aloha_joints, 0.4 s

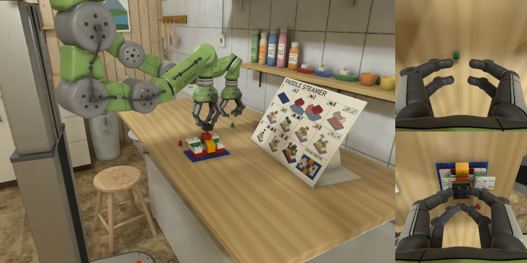R joints -29 -12 80 45 120 148 -38, 457 15 982, -1 1 -100, -99 -12 1, 25, tips 18 -19 145, 18 21 146, -18 4 146, -18 -5 146. L joints 5 49 -1 52 135 126 135, 659 251 915, -2 1 -100, -100 -7 2, 25, tips 18 21 130, 18 -21 130, -18 -21 130, -18 21 130. Torso joints 761. Base. Camera 132 -988 1360, 26 89 -36, 96 -29 -2
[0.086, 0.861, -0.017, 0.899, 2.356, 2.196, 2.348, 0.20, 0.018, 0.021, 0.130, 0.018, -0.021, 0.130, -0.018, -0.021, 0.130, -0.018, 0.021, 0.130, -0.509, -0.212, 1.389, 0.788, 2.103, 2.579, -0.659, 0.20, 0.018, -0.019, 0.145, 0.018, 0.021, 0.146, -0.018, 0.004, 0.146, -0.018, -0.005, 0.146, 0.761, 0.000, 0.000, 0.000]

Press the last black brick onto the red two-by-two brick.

[0.104, 0.924, -0.093, 0.796, 2.481, 1.990, 2.513, 0.20, 0.018, 0.021, 0.131, 0.018, -0.021, 0.130, -0.018, -0.021, 0.131, -0.018, 0.021, 0.130, -0.515, -0.207, 1.356, 0.803, 2.125, 2.563, -0.639, 0.08, 0.018, 0.010, 0.130, 0.018, -0.022, 0.120, -0.018, -0.038, 0.111, -0.018, 0.037, 0.112, 0.763, 0.000, 0.000, 0.000]
